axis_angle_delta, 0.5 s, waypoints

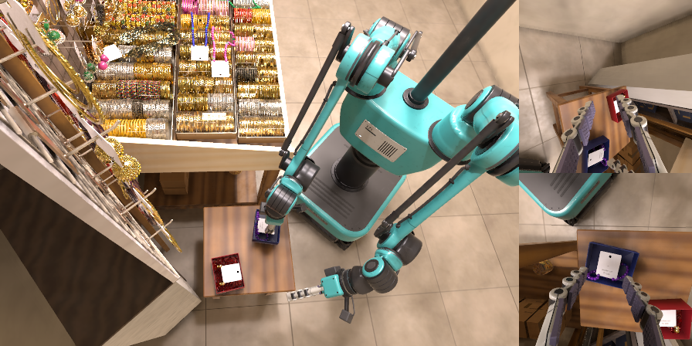R 571 -117 593, -8 -5 -100, 82 56 -9, 64. L 712 98 661, 52 -39 -76, 61 -46 65, 41. Camera 896 -23 1617, -38 -21 -90, -65 75 10

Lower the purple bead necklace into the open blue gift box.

right position: -0.1 0.0 6.2; rotation: 0.28 -0.96 0.00 0.4; gripper: 7.5
left position: 0.0 0.0 0.0; rotation: 0.97 0.22 0.04 0.1
